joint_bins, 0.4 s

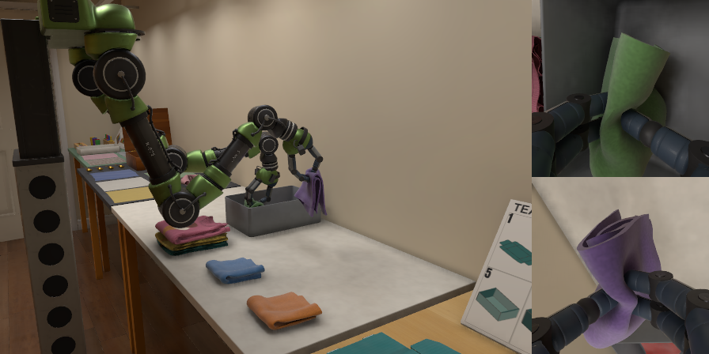R joints 6 14 125 -8 -77 -165, 608 -283 257, 38 1 -93, -87 34 -35, 3, tips 0 -9 141, 12 11 144, -12 12 145. L joints -19 34 71 -7 -97 -163, 579 51 94, -51 7 -86, 86 3 -51, 4, tips 0 8 141, 12 -12 145, -12 -14 146. Torso joints 624. Base. Camera -128 -1389 538, 46 86 -21, 88 -47 -3

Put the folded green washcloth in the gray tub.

128 128 128 128 128 128 0 128 128 128 128 128 128 128 128 128 131 143 98 128 144 127 0 128 128 128 128 128 128 128 128 128 128 128 128 128
